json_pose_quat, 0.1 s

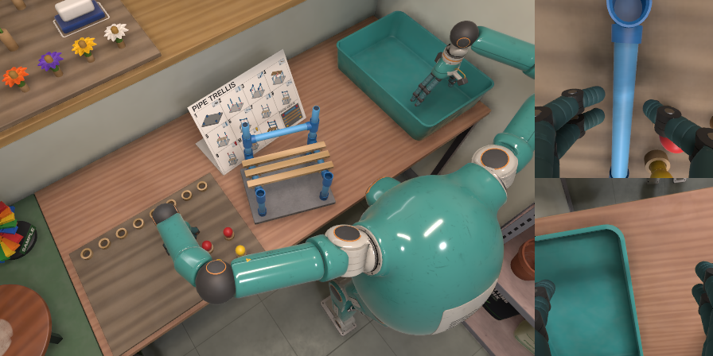R 375 -342 1098, 0 0 -100, 0 100 0, 126, tips 0 -75 146, 12 74 147, -12 74 147. L 367 601 886, 0 0 -100, 13 -99 0, 35, tips 0 27 145, 12 -25 147, -12 -26 146. Base. Camera -145 527 2093, 44 -20 -88, -47 -88 -3
{"right": {"position": [0.375, -0.342, 1.098], "rotation": [0.001, -0.001, 1.000, 0.002], "gripper": 0.126, "thumb": [0.000, -0.075, 0.146], "index": [0.012, 0.074, 0.147], "middle": [-0.012, 0.074, 0.147]}, "left": {"position": [0.367, 0.601, 0.886], "rotation": [0.001, 0.998, 0.064, -0.002], "gripper": 0.035, "thumb": [0.000, 0.027, 0.145], "index": [0.012, -0.025, 0.147], "middle": [-0.012, -0.026, 0.146]}, "base": [0.000, 0.000, 0.000]}

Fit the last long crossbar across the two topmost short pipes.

{"right": {"position": [0.375, -0.342, 1.099]}, "left": {"position": [0.367, 0.601, 0.870], "rotation": [0.001, 0.998, 0.065, -0.001], "thumb": [0.000, 0.027, 0.146], "index": [0.012, -0.026, 0.147]}}
